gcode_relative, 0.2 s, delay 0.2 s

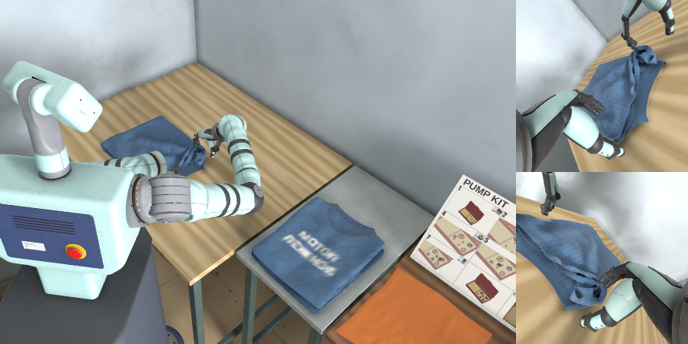R 569 -211 78, 7 11 -99, 52 84 13, 61, tips 13 3 104, 18 76 105, 3 76 105. L 410 -79 77, 11 5 -99, -90 -41 -13, 62, tips 13 -2 105, 18 -76 105, 3 -77 105. Base. Camera -647 -492 1174, 72 5 -69, 12 -99 5

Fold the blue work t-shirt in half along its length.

T1 G91 G1 X-1.7 Y-0.6 Z1.1 A-0.6 B0.2 C0.0 S54.6
T1 M100 (thumb) 0.0 5.4 0.0
T1 M100 (index) 0.0 -4.2 0.0
T1 M100 (middle) -0.1 -2.2 0.0
T2 G91 G1 X0.6 Y1.8 Z0.1 A-0.4 B-0.2 C-1.0 S59.9
T2 M100 (thumb) 0.0 -1.2 0.0
T2 M100 (index) 0.1 0.9 0.0
T2 M100 (middle) 0.9 1.2 0.0
